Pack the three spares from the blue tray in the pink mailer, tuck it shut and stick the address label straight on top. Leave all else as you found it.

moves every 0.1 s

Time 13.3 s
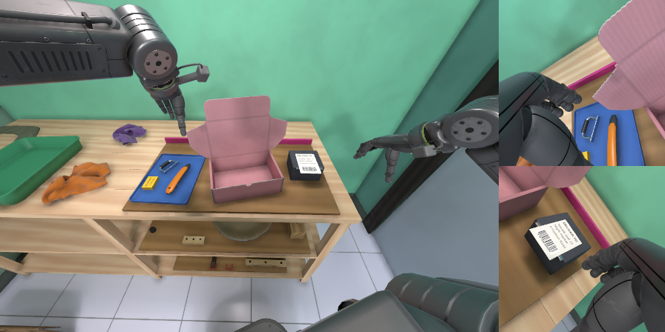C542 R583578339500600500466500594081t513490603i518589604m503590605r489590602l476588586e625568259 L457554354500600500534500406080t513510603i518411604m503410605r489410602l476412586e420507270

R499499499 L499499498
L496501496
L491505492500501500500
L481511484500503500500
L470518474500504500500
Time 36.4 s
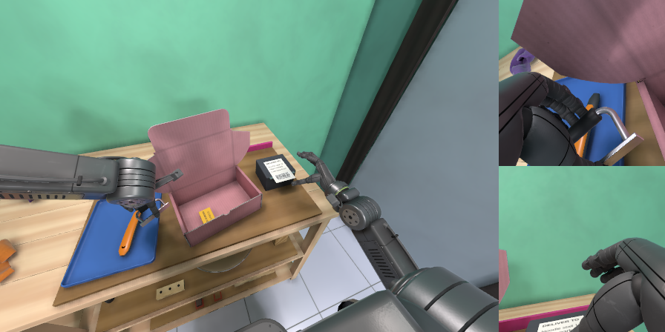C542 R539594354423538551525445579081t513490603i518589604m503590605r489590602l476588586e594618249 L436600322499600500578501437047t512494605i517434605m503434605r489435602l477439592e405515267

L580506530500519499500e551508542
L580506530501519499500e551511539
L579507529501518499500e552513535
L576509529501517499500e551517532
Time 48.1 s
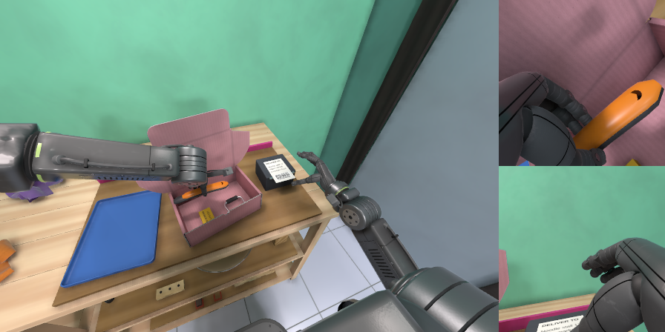C542 R539594354423538551525445579081t513490603i518589604m503590605r489590602l476588586e593618248 L466604342500600500540500408023t513481604i518445606m503446606r489447603l477449591e414528282

L518551522501487500500e534541530
L510550514
L504544508
L501532504
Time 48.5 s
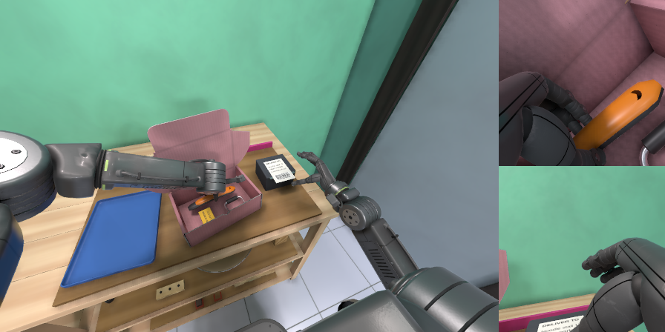C542 R539594354423538551525445579081t513490603i518589604m503590605r489590602l476588586e594618248 L470619347500600500547500411023t513481604i518445606m503446606r489447603l477449591e423539289

L500522501t499488497i500506498m500503499
Lt499496499i500502499m500501499r500501500
Lt500501500i500499500m500499500r500499500
L499502499t500501500i500499500r500498500l500498500
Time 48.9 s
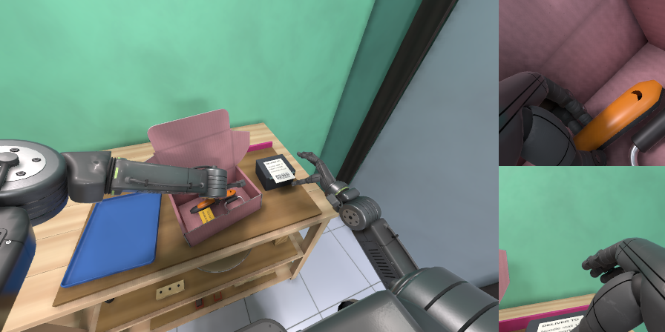C542 R539594354423538551525445579081t513490603i518589604m503590605r489590602l476588586e594618248 L470623347500600500547500412025t513482605i518444606m503445606r489446603l477449591e424544291

Lt500501500i500498500m500498500r500498500l500497500
Lt500502500i500497500m500497500r500497500l500496500
Lt500505500i500493500m500493500r500493500l500492500
Lt500506500i500491500m500491500r500491499l501489500
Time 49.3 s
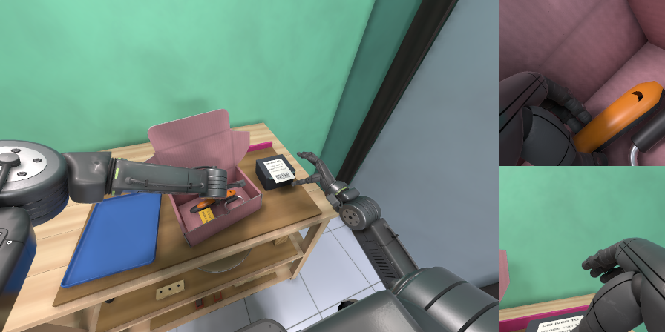C542 R539594354423538551525445579081t513490603i518589604m503590605r489590602l476588586e594618248 L470623347500600500547500412034t513486605i518439606m503440606r489441603l476443591e424544291

Lt500503500r500491499l500489500
Li500497500
Lr500498500l500496500
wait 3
Lm500499499
hold
